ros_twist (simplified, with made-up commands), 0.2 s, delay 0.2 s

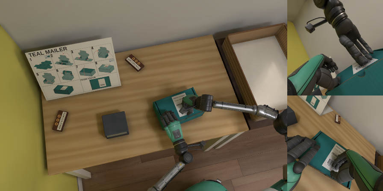R 578 -135 898, -26 11 -96, 95 -13 -27, 10, tips 15 35 124, 21 60 125, 4 59 125, -12 60 122, -27 62 109. L 599 -42 906, 82 -12 -55, -55 8 -83, 22, tips 15 -29 124, 21 -66 125, 4 -66 125, -13 -66 121, -27 -69 110. Base. Camera 336 254 2121, 32 -18 -93, -49 -87 0

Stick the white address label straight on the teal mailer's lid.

right_twist: {linear: {x: 0.043, y: 0.060, z: -0.001}, angular: {x: 0.01, y: -0.01, z: -0.01}}
right_gripper: {position: 0.012}
right_thumb: {thumb_x: 0.000, thumb_y: 0.000, thumb_z: 0.000}
right_index: {index_x: 0.000, index_y: 0.000, index_z: 0.000}
right_middle: {middle_x: 0.000, middle_y: 0.000, middle_z: 0.000}
right_ring: {ring_x: 0.000, ring_y: 0.000, ring_z: 0.000}
right_little: {little_x: 0.000, little_y: 0.000, little_z: 0.000}
left_twist: {linear: {x: 0.000, y: 0.000, z: 0.000}, angular: {x: 0.00, y: 0.00, z: 0.00}}
left_gripper: {position: 0.033}
left_thumb: {thumb_x: 0.000, thumb_y: 0.000, thumb_z: 0.000}
left_index: {index_x: 0.000, index_y: 0.000, index_z: 0.000}
left_middle: {middle_x: 0.000, middle_y: 0.000, middle_z: 0.000}
left_ring: {ring_x: 0.000, ring_y: 0.000, ring_z: 0.000}
left_little: {little_x: 0.000, little_y: 0.000, little_z: 0.000}
cmd_vel: {linear: {x: 0.000, y: 0.000}, angular: {z: 0.00}}
